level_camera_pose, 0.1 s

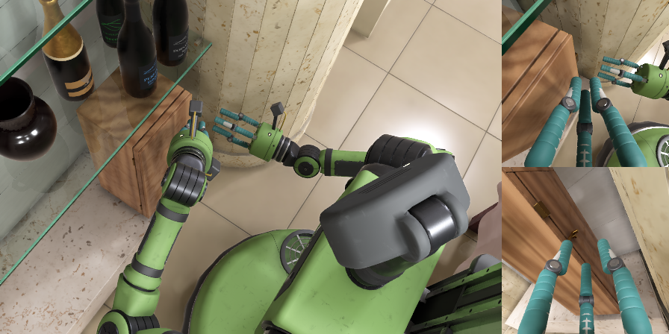R 77 1110 612, -92 -5 38, 39 -1 92, 38. L 16 987 524, 7 60 80, 91 -38 20, 13. Camera 1386, 12 91 41, 99 -13 0
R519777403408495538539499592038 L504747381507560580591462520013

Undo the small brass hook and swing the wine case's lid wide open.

R511777406407494537537499593034
